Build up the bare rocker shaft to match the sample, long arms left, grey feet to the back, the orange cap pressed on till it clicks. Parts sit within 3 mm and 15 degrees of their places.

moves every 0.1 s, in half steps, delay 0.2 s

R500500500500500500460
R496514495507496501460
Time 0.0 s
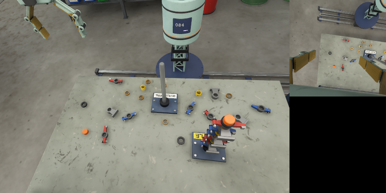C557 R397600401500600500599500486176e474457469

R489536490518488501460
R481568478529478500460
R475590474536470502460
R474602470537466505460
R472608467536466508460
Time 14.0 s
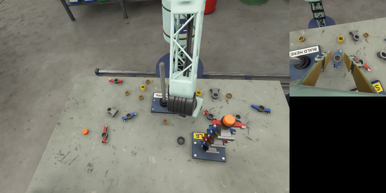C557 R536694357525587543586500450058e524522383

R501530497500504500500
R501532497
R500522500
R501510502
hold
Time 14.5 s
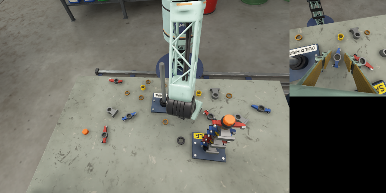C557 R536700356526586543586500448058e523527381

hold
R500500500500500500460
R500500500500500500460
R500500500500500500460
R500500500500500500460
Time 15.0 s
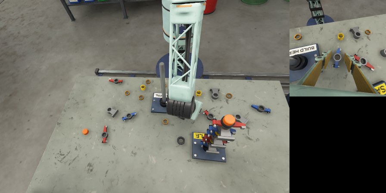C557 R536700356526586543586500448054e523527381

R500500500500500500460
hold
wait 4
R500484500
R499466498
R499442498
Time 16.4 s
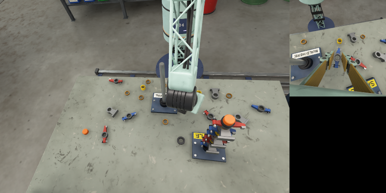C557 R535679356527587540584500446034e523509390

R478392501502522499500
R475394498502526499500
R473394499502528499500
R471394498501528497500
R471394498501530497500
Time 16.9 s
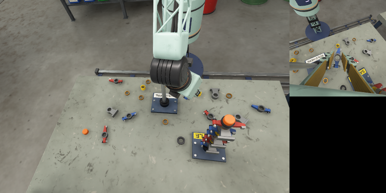C557 R530653356534588534572499431034e517489406

R469394499499532498500
R469396499499534498500
R465398500499538498500
R459400505499542498500
R450406511499546498500
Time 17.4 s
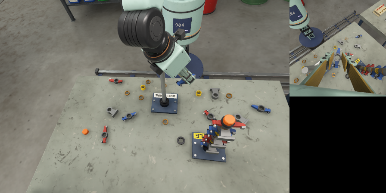C557 R522626356542588521549497413034e511471424

R442428522501552497500
R436454533505554496500
R438484539505548496500
R447504537505538496500
R460514529505526498500
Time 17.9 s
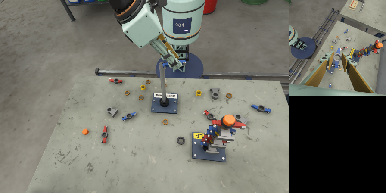C557 R508608361549587500505497400034e504458445

R471512519504518500500
R487506510
hold
hold
hold
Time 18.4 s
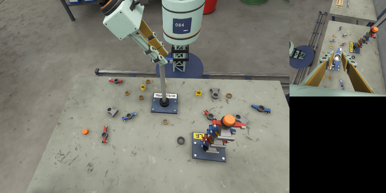C557 R500610367550586493487500401034e500457448

R498500501500500500500
hold
R498500501
hold
hold
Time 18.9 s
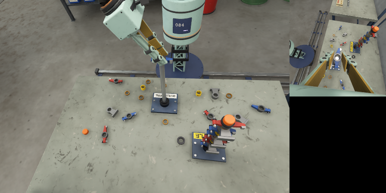C557 R500610367550587493487500401034e500457448

R498506501500502500500
R498512501
R498518501
R500518500
R500520500
R500524500
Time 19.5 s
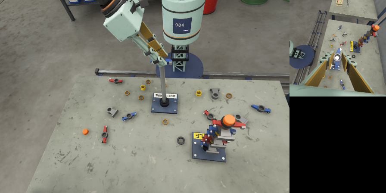C557 R500613367550586493486500401034e498458447

R500536500
R500550500
R498564501
R498578501
R500584500
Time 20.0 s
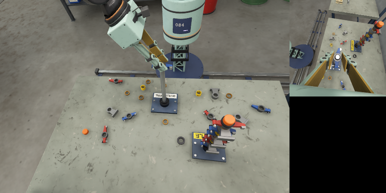C557 R500623367550586493486500401034e495463441

R500586500
R498584501499502503500
R498584501
R498584501
R500586500
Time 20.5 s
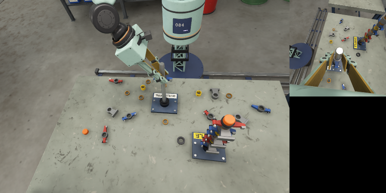C557 R500645367550586493486500401034e489476429

R500586500
R500584500
R500584500
R498582501
R498578501
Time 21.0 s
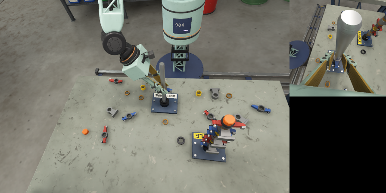C557 R500668367550586493486500401034e482491417

R500570500
R500552500
R500534500
R498516501
R500508500500500500523
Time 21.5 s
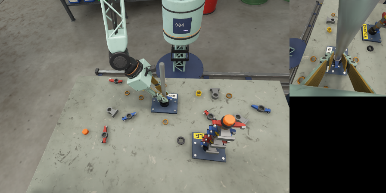C557 R500686367550586493486500401034e478503409

R500502500500500500500
hold
hold
hold
hold
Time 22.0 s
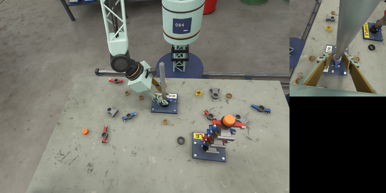C557 R500688367550587493486500401058e478504409

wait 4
R502500499
hold
hold
hold
R488486503
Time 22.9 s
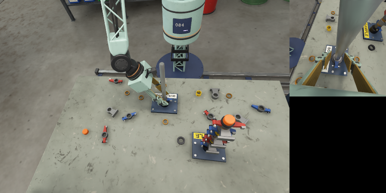C557 R500688367550587493486500401058e478504409

R474472505
R451462509
R437464515500498500500
R435468545500490500500
R448476576498480501500
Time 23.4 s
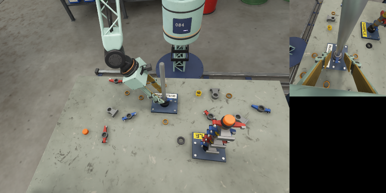C557 R491681368549587492486499401058e474499415

R483504595498468501500
R520530598498460501500
R549554585503456501500
R563566568505458502500
R561566549508462503500
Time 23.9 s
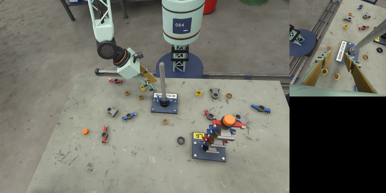C557 R489683390550587503513496401058e468499419

R555556539507470501500
R540538526504478500500
R527526516504486500500
R512512508503492501500
hold
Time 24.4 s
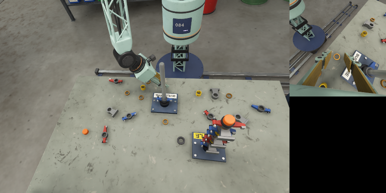C557 R501696399547586518536499407058e474508408

R500500500
hold
R500502500
R500510500
R500518500
R500518500
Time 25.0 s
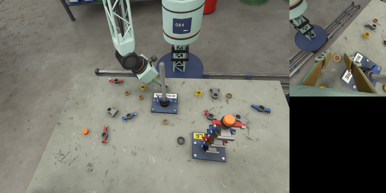C557 R501697400547587519537500407058e475509407

R500512500
R500506500
hold
hold
R500500500500500500460
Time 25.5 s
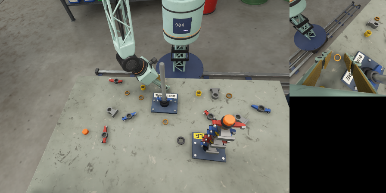C557 R501700400547586519537500407058e474512406

R500500500500500500460
R500500500500500500460
R500500500500500500460
R500500500500500500460
R500500500500500500470
hold
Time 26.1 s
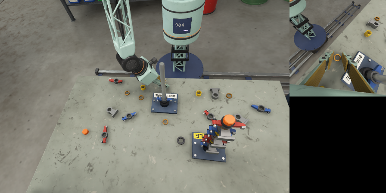C557 R501700400547586519537500407029e474512406

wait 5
R500484500
R500466500
R500442500
R500426500
R497404497502502499500
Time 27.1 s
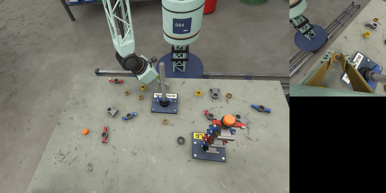C557 R501696400546587518537500407029e476506409

R492392493
R487386486503504497500
R486386482503506497500
R481386478503508497500
R480386476501508497500
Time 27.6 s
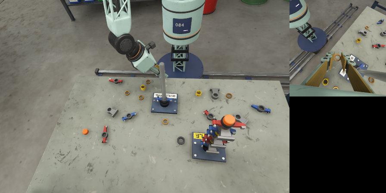C557 R499666397546587516534500406029e483484423

R480388474501510497500
R479388472503510497500
R480390470503510497500
R481390467500510496500
R483392462500510496500
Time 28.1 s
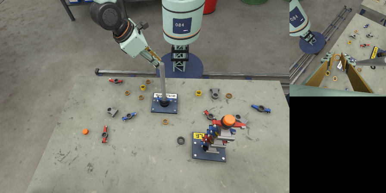C557 R494640391547587513526500403029e490467439

R487394456498512496500
R500404441498512496500
R513418431498512496500
R528454426501510497500
R539488436
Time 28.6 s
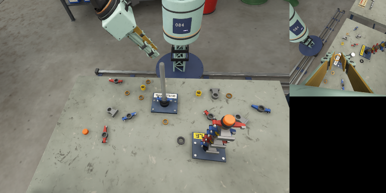C557 R493610377548587506515499401029e496458448

R538510452501504497500
R526512471
R513508485
hold
hold
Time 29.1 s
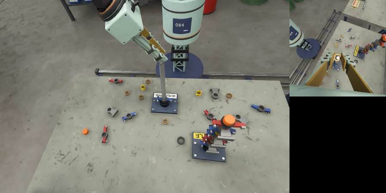C557 R500610367549587507513501401029e500461442

hold
R499508498
R499514498
R500518500
R500518500
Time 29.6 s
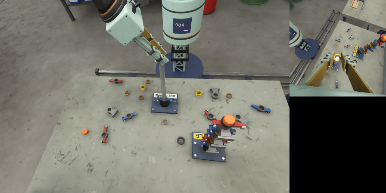C557 R500611367550587506512500401029e499462441

R500522500
R500526500
R498536501
R500550500
R500568500
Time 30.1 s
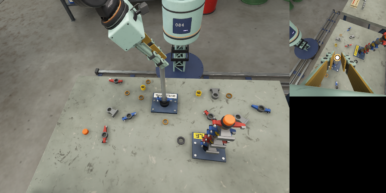C557 R500617367550587506512500401029e497464438

R500580500
R500588500
R500594500
R500598500
R500598500
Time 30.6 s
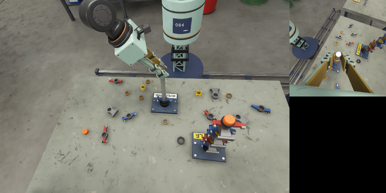C557 R500636367551586507513501401029e492475428

R500598500
R500598500
R500596500
R500594500
R500586500
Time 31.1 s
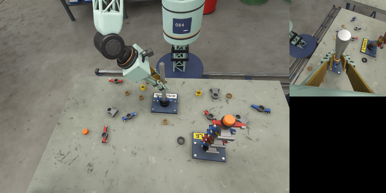C557 R500663367550586507513501401029e485491415

R500574500
R500552500
R500534500
R500518500
R500510500498500501529
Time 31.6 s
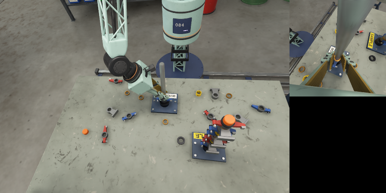C557 R500682367550586507512500401029e481503408

R500502500500500500500
hold
hold
hold
hold
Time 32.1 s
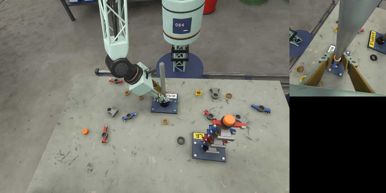C557 R500683367550586506512500401057e481504407

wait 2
R488486499
R472472497
R452462495
R431466494500498500525
R411472492500492500500
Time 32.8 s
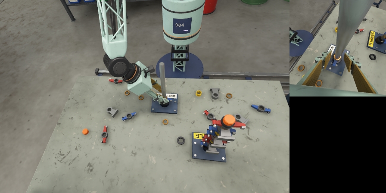C557 R496679366550587506512500401058e479501410

R392478489500486500500
R385494488500476500500
R384510491502466499500
R386526490501460502500
R388536491501456502500
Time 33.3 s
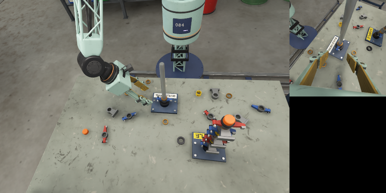C557 R467674363549586514528499404083e467508413

R389542493501454502500
R389550493502452504500
R391552492500452504500
R397552491500452504500
R409548493500456504500
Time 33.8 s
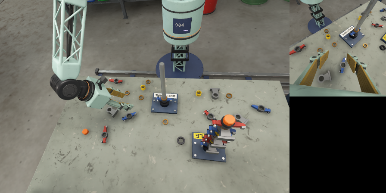C557 R438684361540586532564499423083e456533406

R427542493500464504500
R447530495500474504500
R465522496498482505500
R484512498
R496504500500496504500
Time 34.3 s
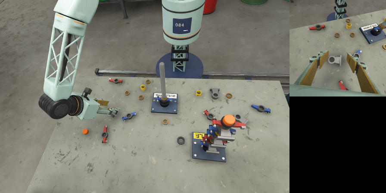C557 R421693359530586541582499443083e452551402

hold
hold
R500514500
R502528499
R502532499
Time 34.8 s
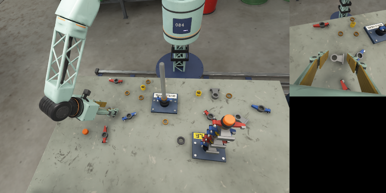C557 R420694359527587542583500445083e452551401

R500526500
R500518500
R500512500
hold
R499502498498500501460
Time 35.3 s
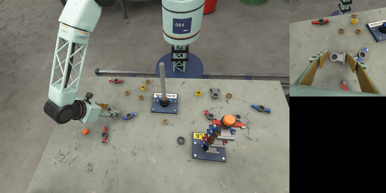C557 R420700359528586542584500445083e452556400

R500500500500500500460
R500500500500500500460
hold
R500500500500500500460
R500500500500500500490
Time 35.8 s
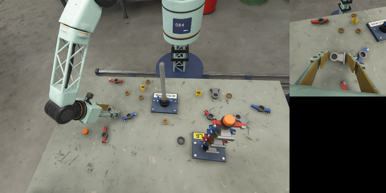C557 R420701359527587542584500445066e452556400

R500500500500500500490
R500500500500500500490
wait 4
R500484500
R500466500
R500440500
R502422499
R511402500499504498500
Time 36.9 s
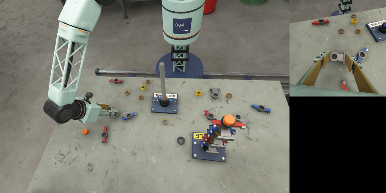C557 R420694359527587542584501445064e453551401

R522392501501510497500
R538390503502518499500
R549394502503522497500
R558398502503526497500
R564404502503530497500
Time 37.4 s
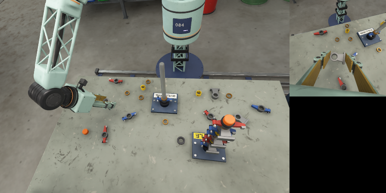C557 R426671360530588538578501438064e458527407

R571406503503532497500
R574408504502532495500
R574410504500534496500
R574410504500534496500
R577410505502534495500
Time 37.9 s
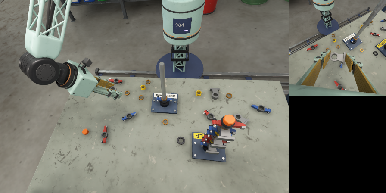C557 R444647361539588529559501420064e467502417

R578412502502534495500
R580416503502534495500
R582418503500536496500
R585422504501536497500
R589424504500536496500
